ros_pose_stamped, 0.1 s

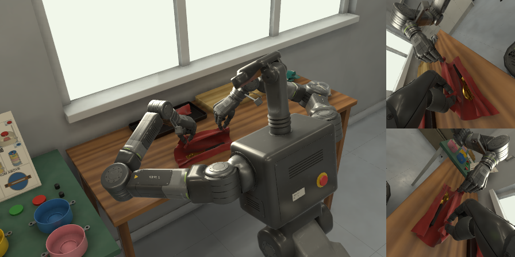R 469 -87 93, 21 -1 -98, 10 99 1, 0, tips 15 41 123, 17 56 126, 7 45 63, -11 43 56, -22 42 51. L 486 85 90, 21 -2 -98, 6 100 -1, 0, tips 15 -41 123, 16 -56 125, 6 -45 63, -10 -43 56, -22 -41 51. Base. Camera -550 696 937, 71 -44 -55, -56 -82 -6
right_pose: {position: {x: 0.4686, y: -0.0873, z: 0.0929}, orientation: {x: 0.051, y: 0.993, z: 0.000, w: 0.107}}
right_gripper: {position: 0.0000}
right_thumb: {thumb_x: 0.0153, thumb_y: 0.0408, thumb_z: 0.1233}
right_index: {index_x: 0.0169, index_y: 0.0562, index_z: 0.1256}
right_middle: {middle_x: 0.0067, middle_y: 0.0447, middle_z: 0.0628}
right_ring: {ring_x: -0.0105, ring_y: 0.0434, ring_z: 0.0563}
right_little: {little_x: -0.0222, little_y: 0.0421, little_z: 0.0513}
left_pose: {position: {x: 0.4859, y: 0.0849, z: 0.0904}, orientation: {x: 0.029, y: 0.994, z: -0.008, w: 0.104}}
left_gripper: {position: 0.0000}
left_thumb: {thumb_x: 0.0151, thumb_y: -0.0409, thumb_z: 0.1226}
left_index: {index_x: 0.0162, index_y: -0.0563, index_z: 0.1247}
left_middle: {middle_x: 0.0063, middle_y: -0.0450, middle_z: 0.0630}
left_ring: {ring_x: -0.0100, ring_y: -0.0429, ring_z: 0.0560}
left_little: {little_x: -0.0221, little_y: -0.0414, little_z: 0.0514}
base: {forward: 0.0000, left: 0.0000, turn_left: 0.000}

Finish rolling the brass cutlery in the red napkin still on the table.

right_pose: {position: {x: 0.4776, y: -0.0887, z: 0.0954}, orientation: {x: 0.055, y: 0.991, z: -0.003, w: 0.123}}
right_thumb: {thumb_x: 0.0162, thumb_y: 0.0468, thumb_z: 0.1211}
right_index: {index_x: 0.0182, index_y: 0.0463, index_z: 0.1222}
right_middle: {middle_x: 0.0066, middle_y: 0.0447, middle_z: 0.0630}
right_ring: {ring_x: -0.0107, ring_y: 0.0436, ring_z: 0.0560}
right_little: {little_x: -0.0217, little_y: 0.0416, little_z: 0.0517}
left_pose: {position: {x: 0.4947, y: 0.0856, z: 0.0926}, orientation: {x: 0.029, y: 0.992, z: -0.007, w: 0.120}}
left_thumb: {thumb_x: 0.0156, thumb_y: -0.0460, thumb_z: 0.1209}
left_index: {index_x: 0.0173, index_y: -0.0491, index_z: 0.1222}
left_ring: {ring_x: -0.0100, ring_y: -0.0430, ring_z: 0.0556}
left_little: {little_x: -0.0218, little_y: -0.0414, little_z: 0.0515}
base: {forward: -0.0001, left: -0.0001, turn_left: 0.000}
